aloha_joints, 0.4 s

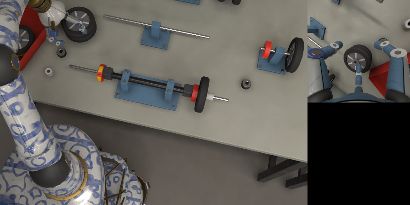R joints -33 31 -18 89 -13 68 -65, 528 80 112, 0 -38 -93, 4 93 -38, 84, tips 0 -52 147, 43 25 147, -42 24 146. Torso joints 440. Base. Camera -40 -314 1293, 30 6 -95, 19 -98 0
[-0.580, 0.547, -0.314, 1.559, -0.222, 1.188, -1.138, 0.59, 0.000, -0.052, 0.147, 0.043, 0.025, 0.147, -0.042, 0.024, 0.146, 0.440, 0.000, 0.000, 0.000]

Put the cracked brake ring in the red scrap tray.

[-0.789, 0.589, -0.371, 1.649, -0.424, 1.307, -0.903, 0.52, 0.000, -0.045, 0.146, 0.034, 0.020, 0.146, -0.034, 0.019, 0.146, 0.440, 0.000, 0.000, 0.000]
